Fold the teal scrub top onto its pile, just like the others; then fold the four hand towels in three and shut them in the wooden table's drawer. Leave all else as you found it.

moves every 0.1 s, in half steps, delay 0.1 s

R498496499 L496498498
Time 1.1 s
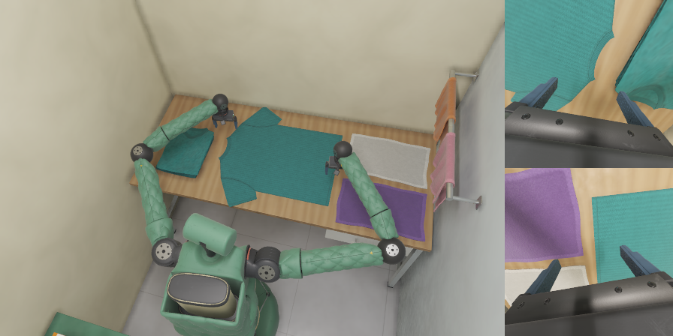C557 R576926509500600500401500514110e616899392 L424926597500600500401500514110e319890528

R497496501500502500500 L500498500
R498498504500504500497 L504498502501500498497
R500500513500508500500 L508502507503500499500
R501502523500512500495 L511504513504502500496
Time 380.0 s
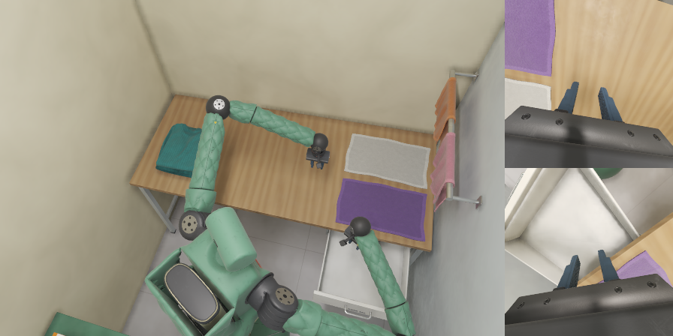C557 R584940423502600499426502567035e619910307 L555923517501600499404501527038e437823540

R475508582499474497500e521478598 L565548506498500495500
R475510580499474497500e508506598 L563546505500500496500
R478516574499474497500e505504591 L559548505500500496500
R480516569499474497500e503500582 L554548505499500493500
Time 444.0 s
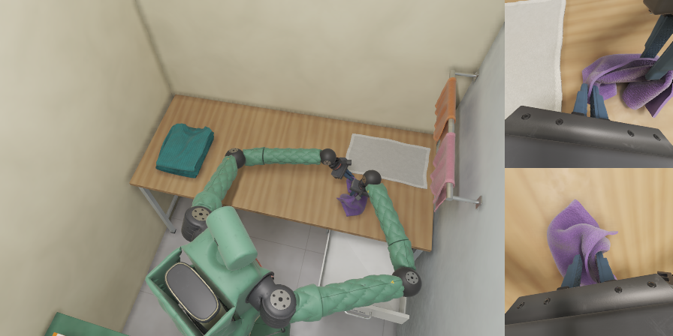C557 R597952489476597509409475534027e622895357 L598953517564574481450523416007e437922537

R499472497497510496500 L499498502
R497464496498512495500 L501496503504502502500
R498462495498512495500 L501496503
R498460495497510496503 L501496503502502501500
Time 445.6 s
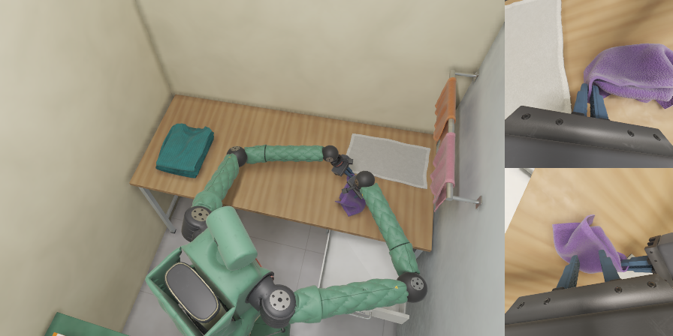C557 R592939486491597522450476584037e625889351 L599952521559579483441528424007e440918538

R476496498506534501500 L497496505506504501500
R477496496506534501500e498508504 L497494505504504500500
R474496497506536501500e498504508 L497494505504506500500
R471496498506534501504 L495494504505506503500
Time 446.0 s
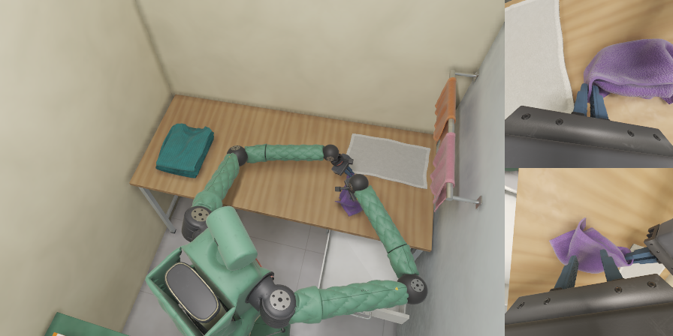C557 R587939486497596528475472593042e625890349 L599952522558580483438530428007e440917538

R470498497505534503500 L495496504505504503500
R470498497504534502500 L497496505504504500500
R472498496504532500500 L497496505504504500500
R474498497504528500503 L495494504504504502500
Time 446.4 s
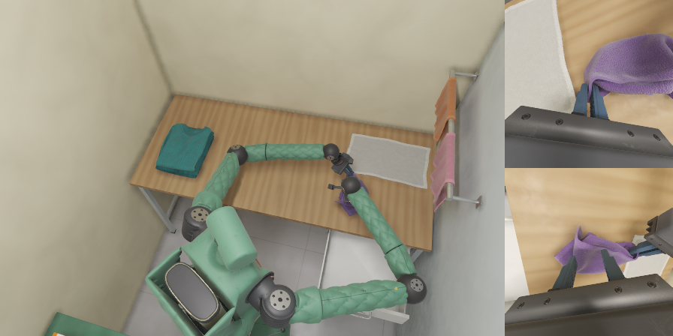C557 R581939485505595532501468595049e624892350 L598952524556581484435532431007e441916539

R477498496504524502500 L496496503502504501500
R480498498504520502500 L497496501503504499500
R483498498503516499500 L497496501
R488496498503510499500 L497494501502502501500
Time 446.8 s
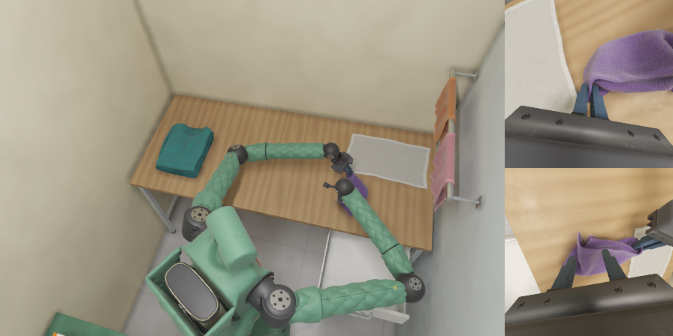C557 R577939485509594533515466593049e624893352 L598951524556582484433533433007e441915539

R492496498500506500500
R496498498500504500500
hold
hold
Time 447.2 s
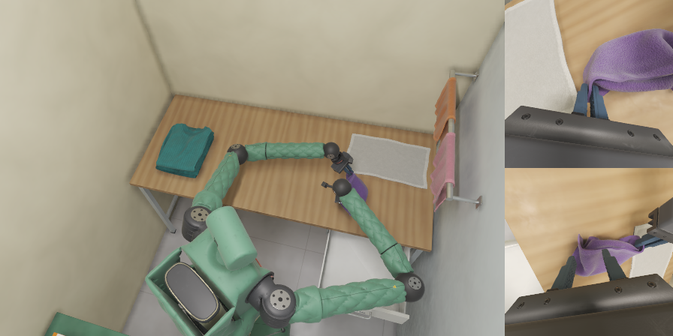C557 R577939485509594533517466592049e624894352 L598951524555582484433532434007e441915539

R498496499
hold
R496496500 L498494499
R494494499498496499500 L498490499503502499500
R489492499498494499500 L498482499504506500500e516488500
R483488498497490496500 L496472500507510504500
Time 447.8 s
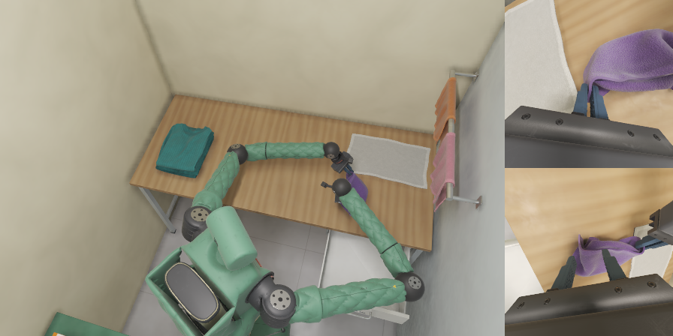C557 R575938485509594532514467593049e624893353 L598949525554582484431534436007e441913539

R475486495496484495500 L494462503510514503500
R468482496496480495500 L493454505511518504500
R464482499493478496500 L491450509513520505500
R464480499494478494500 L488452509515520506500
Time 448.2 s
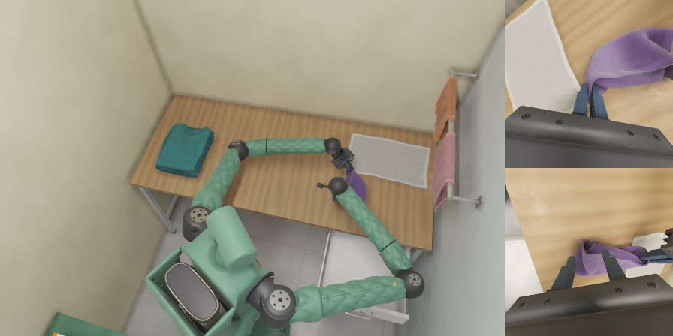C557 R570935485508595530500470595049e623890356 L597941526550585485423536448007e443907541

R464482499494478494500 L486456513515520506500
R463484500494478494500 L485460515515520506500
R463486500494478494500 L484468516515520506500
R463486500492478493500 L484476516512520507500e515474501
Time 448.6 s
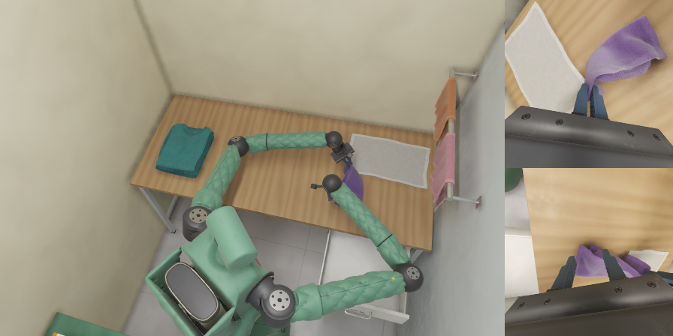C557 R561932485507596527481475595049e623887362 L593933530543589488413537466007e444900543

R462488502491476495500 L483480518513522505500
R462490502493474496500 L480484521511522504500
R462490502495472497500 L473488524511522504500
R461490504494472494500 L466488529511522504500
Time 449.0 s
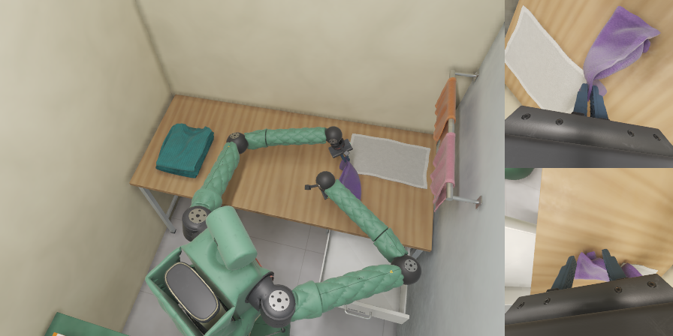C557 R554931485506597523463480591049e621884368 L589930534538592489408536483007e442895544

R463490505494474494500 L461490533509522505500
R459492505493472496500 L457492538509522505500
R461494504493472496500 L453492540511522504500e480490507
R461494504496472495500 L449494543511522504500e477488508
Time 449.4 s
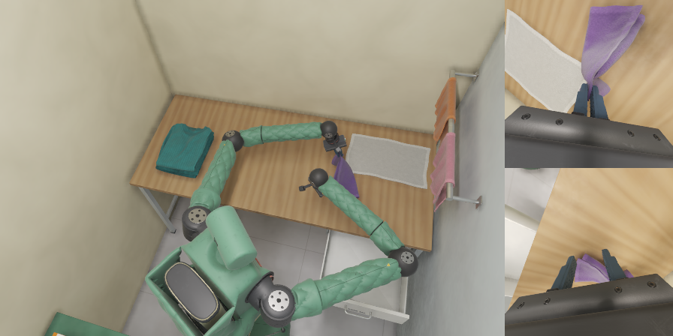C557 R546930487505598519445487582049e619882376 L580929543534594490406534501007e435893546

R464492503496474495500 L452494542510520503495e476490507
R471494503495480497500 L458494534508516502500e482498504
R478496502496484498500 L468494526505512503500e490502501
R487498500498490499500 L480496516504508502500
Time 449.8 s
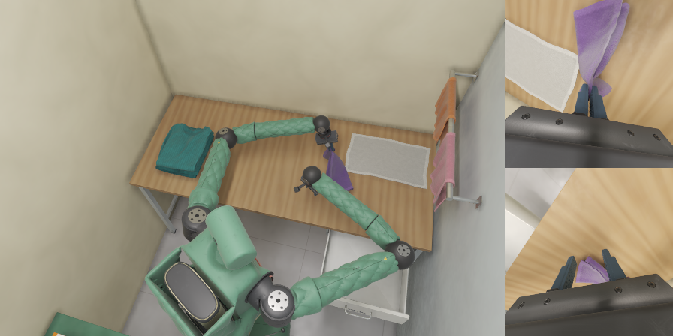C557 R539929488505598517432491573049e617880381 L570929551531595491406532514004e428890548

R492498498498494499500 L489496508504506502500
R496496498
hold
hold
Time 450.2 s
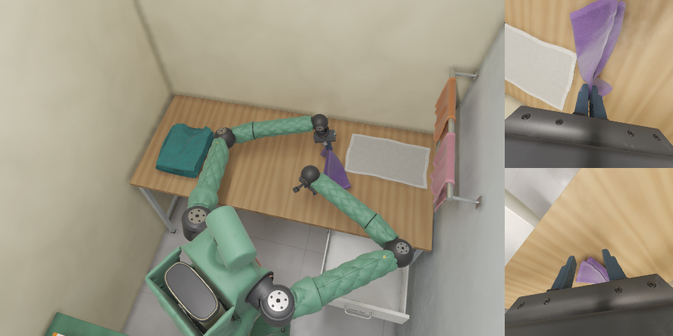C557 R538929488505599516430492571049e616880383 L569929552529595492406531517004e427890548

hold
hold
hold
L500496496
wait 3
R496498498500498500500 L495498502
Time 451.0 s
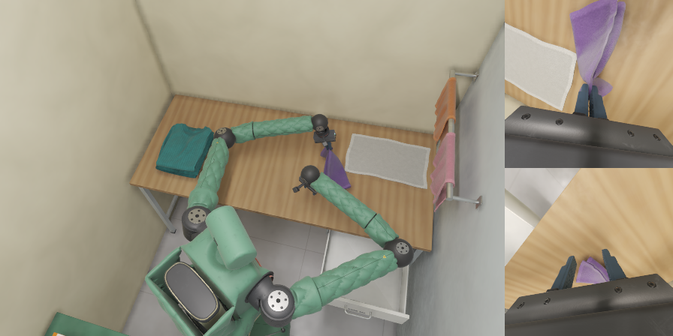C557 R538929488505599516430492571049e616880383 L569929552530595492406531517004e427890548

R495498497500496500500 L488500509501500498500
R492496498500492500500 L478502520501498498500
R488496500498490499500 L469506528501496498500
R484496500496486498500 L461512538502496496500
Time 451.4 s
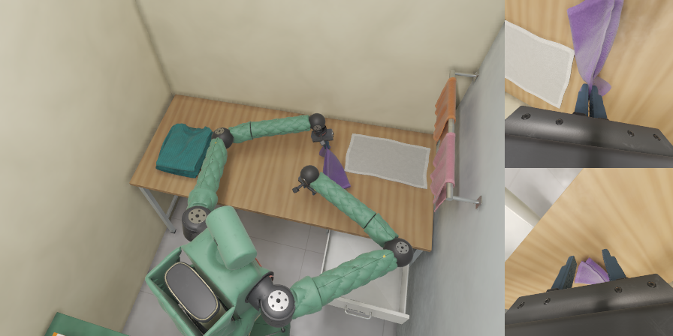C557 R536929488504599516425493566049e616880384 L563931557531595493406532515004e422891549

R483498502496482498500 L455518544502494496500
R482498504499482497500 L455522541501494498500e468510501
R483498502499482497500 L458524539501494498500e470510500
R483496502496482498500 L464524537502494496500e473514499
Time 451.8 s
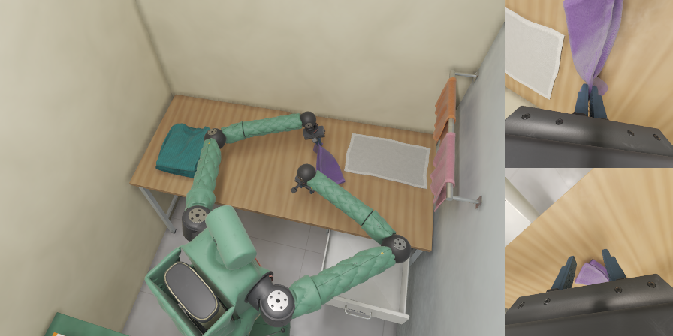C557 R533929489504599515418495557049e614879387 L555936566533594495406533511004e412892549

R485498503496480498500 L464528537502494496500e476516498
R485500507499478497500 L466532534502492496500
R484502509499478497500 L468536533502492496500
R484506509499478497500 L473538529500492496500
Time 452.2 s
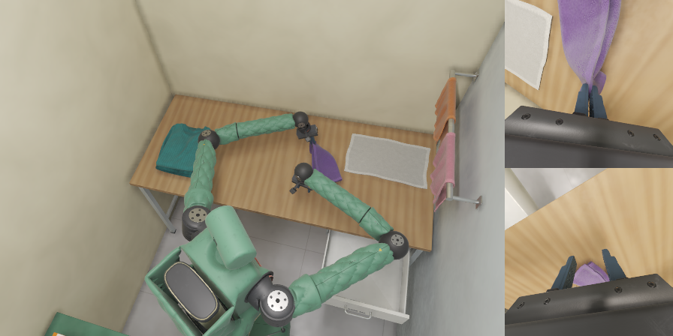C557 R529930491504599513410498543049e612878391 L548943574536593498407536507004e404895549

R486506508499478497500 L474542527499492497500
R491504509499478497500 L481538517501492498500
R495502509499480497500 L486536508501494498500
R499500506499486497500 L490532501
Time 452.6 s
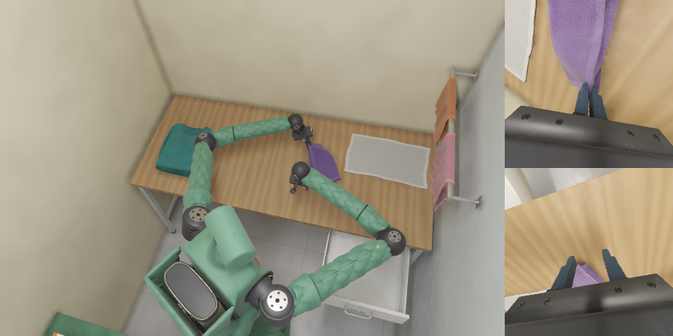C557 R527931494504599513404500528049e611878394 L543953579537593499407537502004e399899548

R500498504501492498500 L492530498
R501498503500492500500 L494526494500498500500
R501498503500492500500 L494522490e508512498
R503496504501494498500 L495518488e508510498
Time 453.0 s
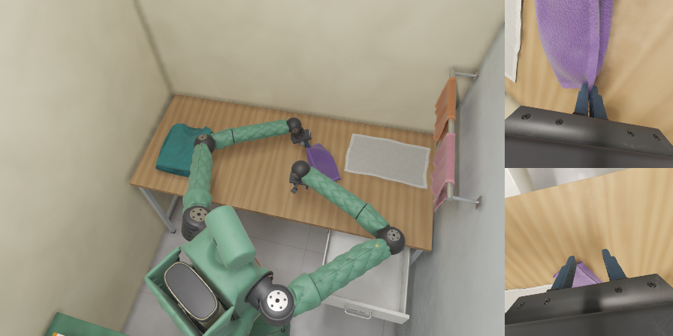C557 R527932495504599513402501521049e610878395 L541960578537593500407537501004e398901547

R502496501501496498500 L496514486e508510498
R503496499 L497508489
R501498498500498500500 L499504493
hold
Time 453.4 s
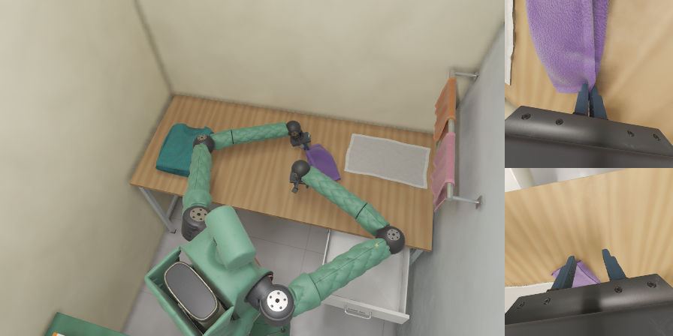C557 R528931496504599513402501518049e610877395 L541962576537593500407537501004e397902547

L500498496
hold
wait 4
R502496496
hold
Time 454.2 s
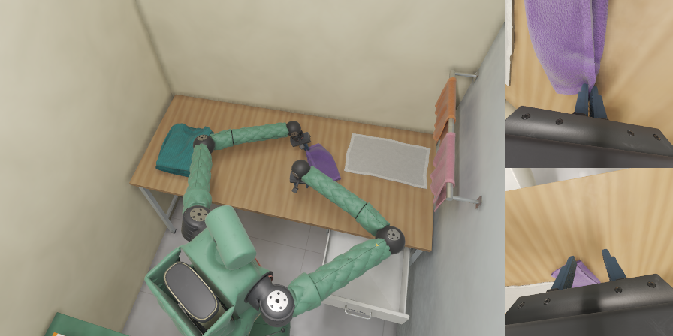C557 R528931496504599513402501519049e610877395 L541963576537593500407537501004e397902547

hold
R499498497
hold
L499496497500500500507
R501498498497498501500
R505500498494496499500 L496498498501498503510
R509502500492494498500 L495500497500498504505
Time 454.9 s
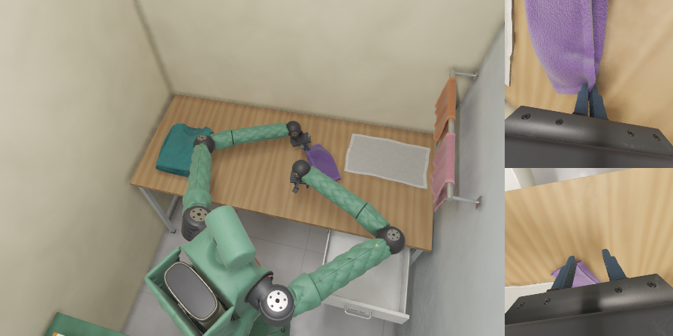C557 R528932496504599511401502517049e610877396 L541963576537593500407537501014e397902547

R511504501489494499500 L493498496499496506507
R515506501485492499500 L490498497501496507500
R517506502486490497500 L488496498501496507516
R517506502490490497500 L487494500501496507500
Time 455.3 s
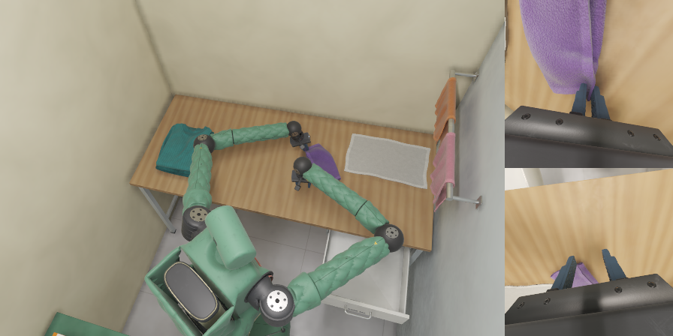C557 R532934497505600502401505511049e609876399 L539963576532595500405532498027e398901547

R518508501495490497500 L485486499500496509503
R521508503498490495500 L484478496501496510500
R521508503498490495500 L487470495501496510505
R519508503500490496500 L491468491500496509500
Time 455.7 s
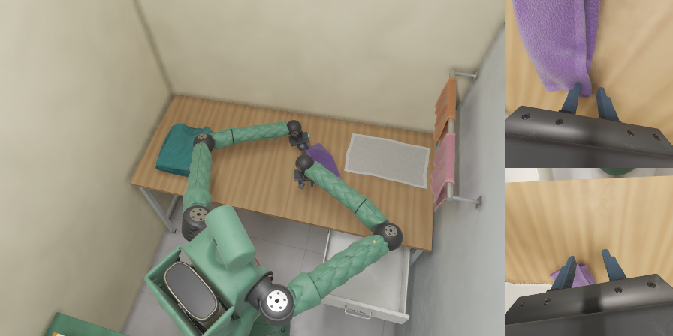C557 R535936498508600500400508504049e608875399 L536961576526596501404526495035e398899548

R519510508502490496500 L495462484500498509505
R518510510501492498500 L496458477500498509500
R518510510499494497500 L497452469500498509505
R518510512500494496500 L500446459499498511500
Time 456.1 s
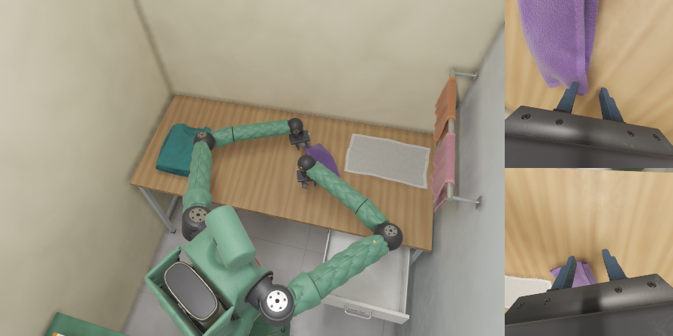C557 R540939501510599500401510497049e608876399 L535952572519598501402519493045e399895549

R516508513502494496500 L502442455500500509503e529480505
R514506512501496498500 L502444455501500507500e525478505
R511504508501496498500 L502454462499500506500
R506502506 L502468471
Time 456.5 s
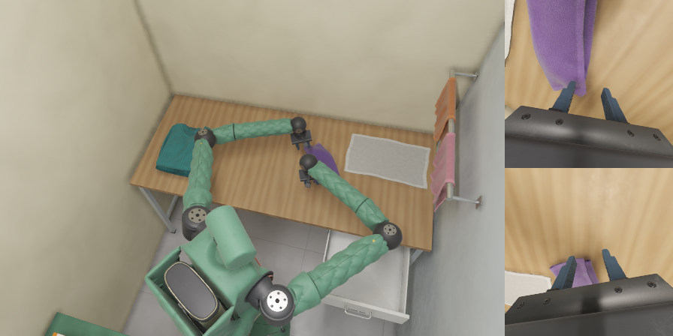C557 R543941504512599501401512494049e608876400 L535942564514599501401514493048e402890550

R504500502500498500500 L501482485501500503500
L500490491
L500496496
hold
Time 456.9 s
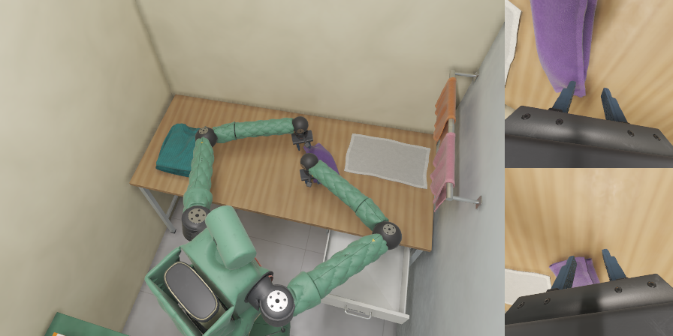C557 R543941505512599501401512492049e608876400 L535939562512599501401512493048e402889550

hold
R502500505500500500503 L503500504500498500500
R505506516 L504506514
R510514533500498500500 L507516529500498500500
R515520547500496500500 L509524542500498500500
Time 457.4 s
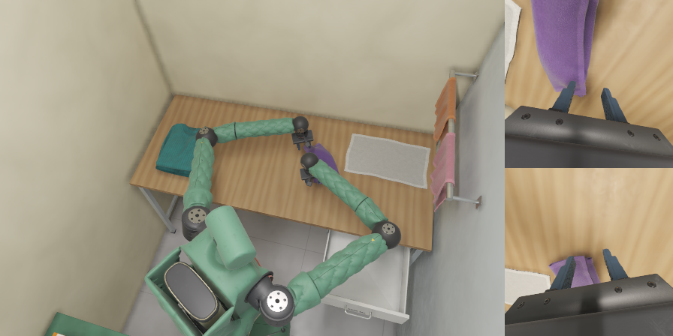C557 R544943509512599501401512492052e606877403 L536941565512599501401512492048e404890550

R518524555500496500500 L512530550500496500500
R518528555503496499503 L512532550500496500503
R514528549503496499500 L509532542500496500500
R515528540500496500500 L510532533501496498500
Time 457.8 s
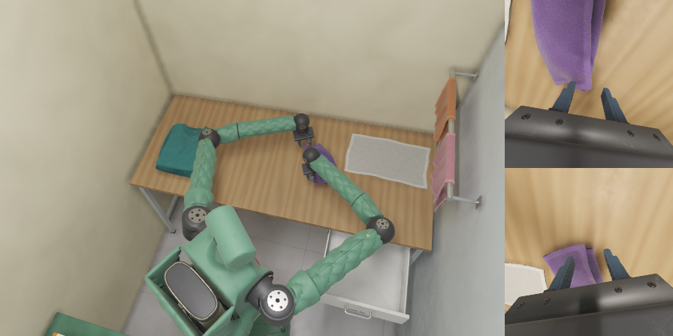C557 R548949520512599501401512489055e601880409 L538948575512599501401512489048e408893549

R511526529500496500500 L508532523503494499500e530516496
R508528518503496499500 L505532516e527512497
R504530509503496499500 L504532509500498500500
R504532502 L504532502500498500500
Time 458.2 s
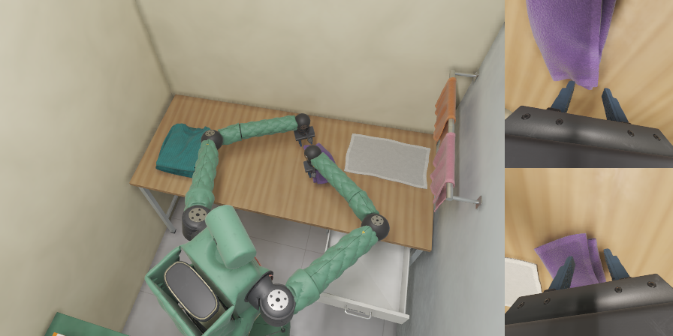C557 R550957526512599502402512486055e598884412 L540957580512599501402512486051e410896549

R503532499 L503532499
R504532497 L504532497
R502530496 L502530496
R502528496 L502526496
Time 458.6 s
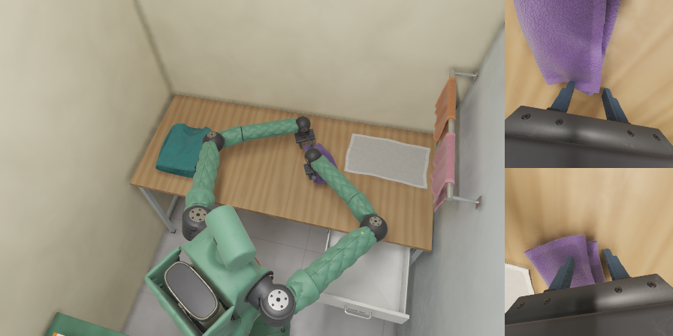C557 R550964527512599502402512486055e598888413 L541964581512599501402512485051e411899548

R501520498 L499516497
R499510497 L499510497
R499502497 L498506499
hold
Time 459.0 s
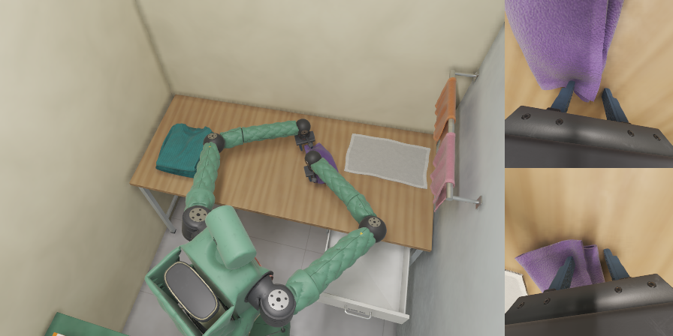C557 R551967527512599502402513486055e597889413 L541967581513599502402513486051e411900548

hold
R504502497499500502494 L501504498500500500493
R505500498499500502487 L504504497501500503487
R505500498 L505504498501500503500
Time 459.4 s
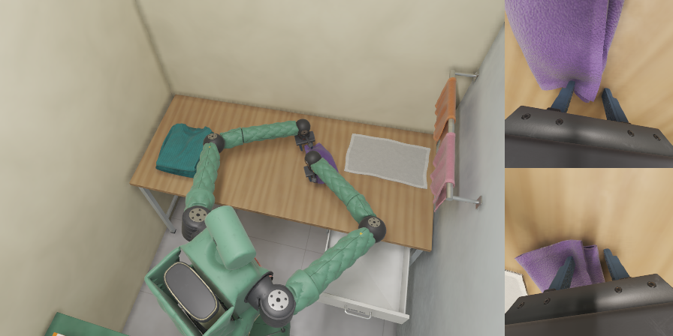C557 R551967527512599502402512485054e597889413 L541967581513599501402513486051e412901548

R508500498500500500482 L505504498501500503488
R506502497 L504504497
R506502497500500500490 L503506499501500503492
R508502498500500500490 L505506498
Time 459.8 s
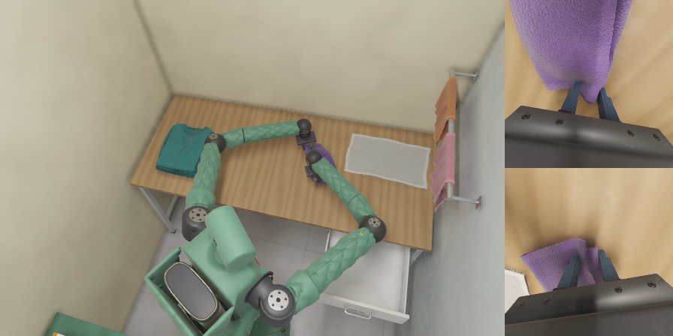C557 R553967527513599502402513485025e597889413 L543967581513599502402513486024e413901548

R506502497499500502495 L505506498499500502494
R508502498 L505506498
R508504498499500502492 L504506497502500501493
R508502498 L505504498
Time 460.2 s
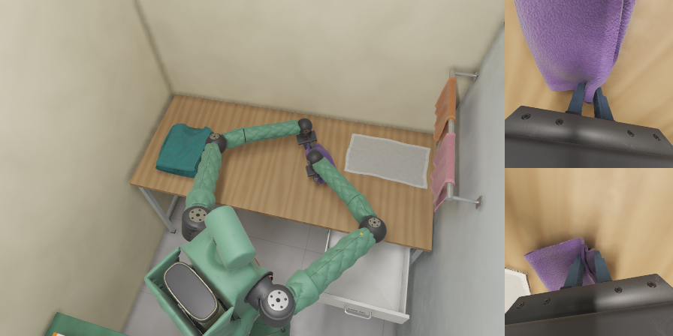C557 R554967527512599501402513485014e598889412 L544967581513599501402513486014e414901547

R508502498500500500494 L505506498501500503493
R510502499 L506506497
R508502498500502500495 L506506497500500500495
R508502498500502500495 L506506497500500500495
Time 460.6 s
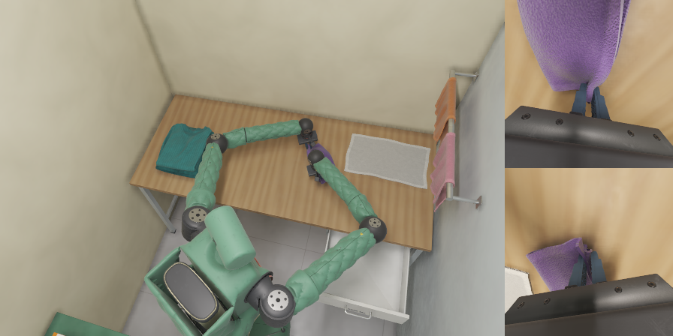C557 R555967528512599502402513485009e598889412 L545966581512599501402512486010e416901547

R508502498500500500495 L506506497502498501495
hold
L502506496500500500500
hold
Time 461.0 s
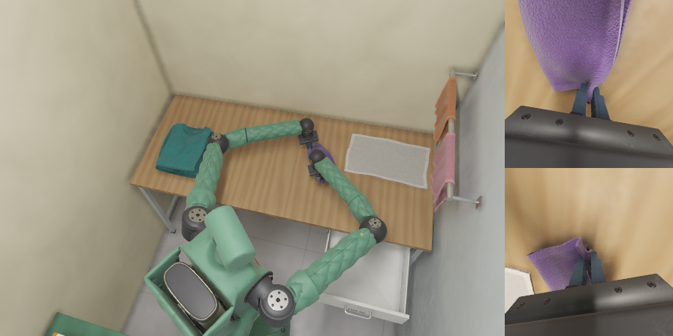C557 R556967528512599502402512486009e598889412 L546966582512599502402512485010e417901547

hold
hold
R503498495 L502502496
R503496495 L502500496
R503490495 L505492496
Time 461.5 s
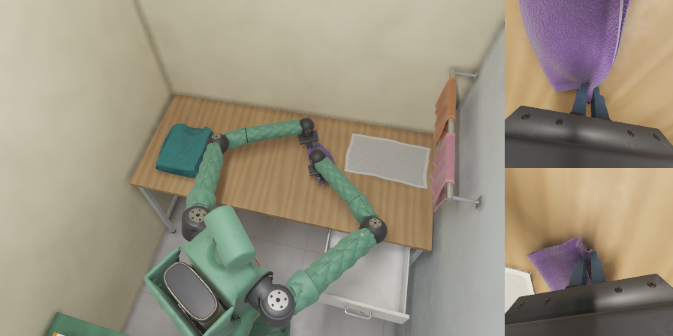C557 R556967528512599501402512486009e598889412 L546966582512599501402512486009e417901547

R503480495 L507484495
R505472496500502500500 L508474493e525492500
R504464493 L511464492500502500500
R505458491500502500500 L514456492
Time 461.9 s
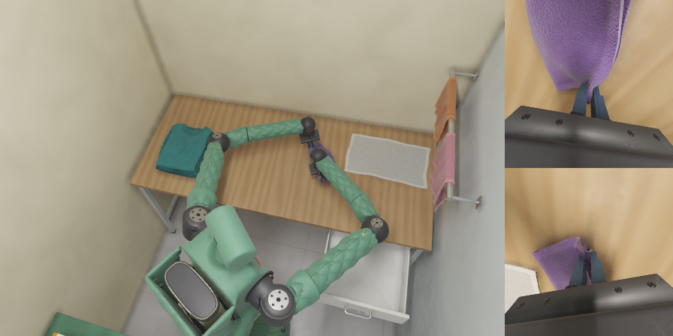C557 R557962527512599501402512486009e599886411 L548962581512599501402512486009e418898548

R508454489 L515454490500502500500
R512450486500504500500 L520450488500504500500
R516448484 L526446487
R518450480500504500500 L529448484502502501500
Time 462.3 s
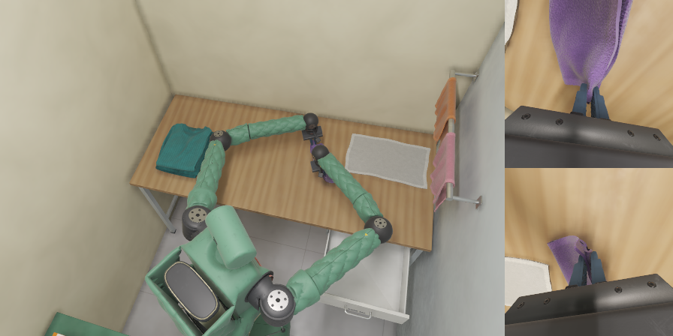C557 R560952525512599501401512488009e602881408 L552952579512599501401512489009e422895548

R520448477 L533446482502504501500e550482496
R523448471500506500500 L538448477500504500500e551482494
R525454466500508500500 L538454473500504500500
R526458457500510500500 L539458462500506500500
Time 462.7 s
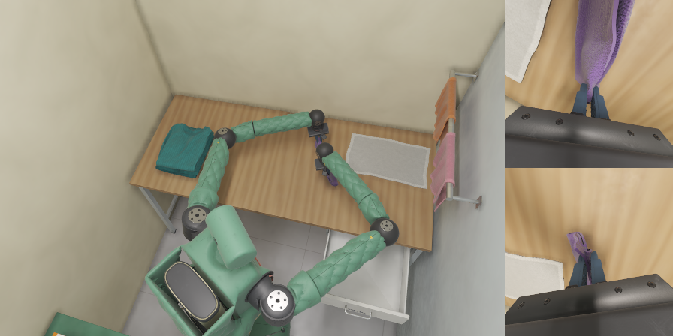C557 R566941518512599500401512493009e607875402 L561941574512599501401512492009e429890548

R530458446500512500500 L546456450499508502500
R533460436501512503500 L548458437501506503500
R537462429501512503500 L549460427502506501500e562488486
R539462421499512502500 L550464418502508501500
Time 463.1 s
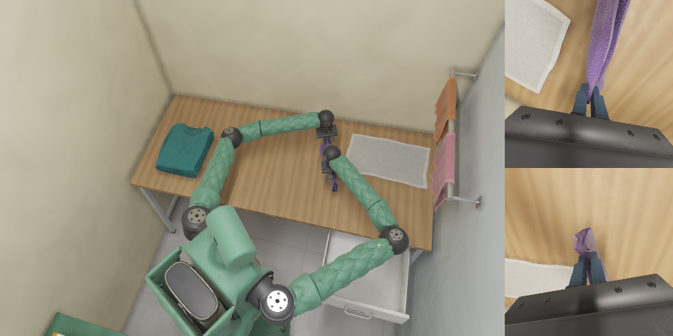C557 R574933505511599500401511501009e614871389 L572933561511599501401511497008e439887546

R537466415499512502500 L549466415499508502500
R538470414499512502500 L549470411499506502500
R538476414499512502500 L549474411499506502500e570494477
R536482413499512502500 L549482411499508502500
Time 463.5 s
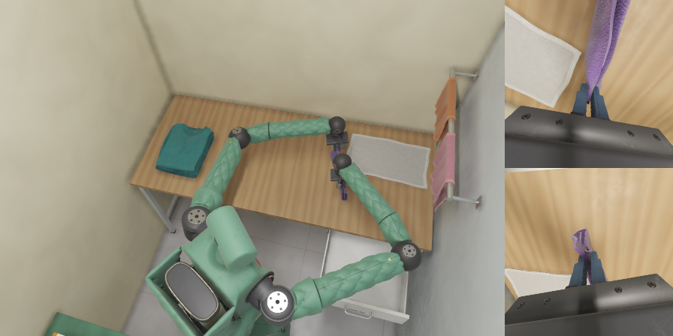C557 R581927489510600499401510508009e621868371 L582928544509600500400509501008e450885543

R535488414501510503500 L547486414499508502500
R534494416501510503500 L545494413500506500500
R533496415499512502500 L543496414502506501500
R529498413500512500500 L543498414502506501500e568502467
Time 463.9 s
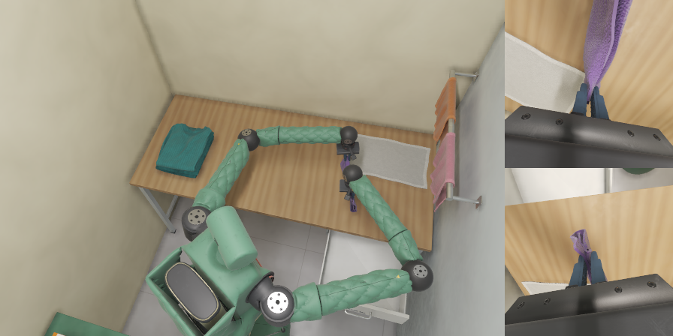C557 R589926471508600499402508515009e626869352 L593926526508600500401508506008e462885539

R529498413500512500500 L541496413499506502500e569498465
R527498412499510502500 L539496412499506502500
R527496412499510502500 L537496411500506500500
R528496411499512502500 L538496409500506500500
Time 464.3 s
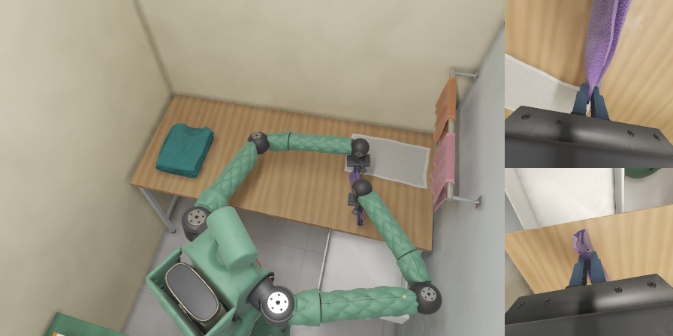C557 R597926451508600498403508523009e628869331 L603926506507600499401507510008e475885532

R527496410500512500500e496502411 L539496407500506500500e568502455
R527496410500510500500e493500409 L537498407500506500500
R525496409499510502500e489502407 L536496406500506500500
R526498407499512502500 L536498406500506500500
